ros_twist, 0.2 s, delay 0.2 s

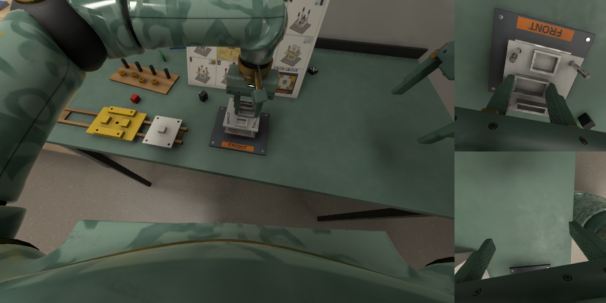R 387 -350 198, 1 0 -100, -100 5 -1, 110. L 476 -44 86, 0 0 -100, 16 99 0, 46. Base. Head 2 64. Camera 176 2 423, 45 2 -90, 3 -100 0

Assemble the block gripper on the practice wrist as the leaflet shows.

right_twist: {linear: {x: 0.000, y: 0.000, z: 0.000}, angular: {x: 0.00, y: 0.00, z: 0.00}}
right_gripper: {position: 0.110}
left_twist: {linear: {x: 0.000, y: -0.001, z: -0.019}, angular: {x: 0.00, y: 0.00, z: 0.00}}
left_gripper: {position: 0.036}
cmd_vel: {linear: {x: 0.000, y: 0.000}, angular: {z: 0.00}}
head: {pan: 0.00, tilt: 0.00}
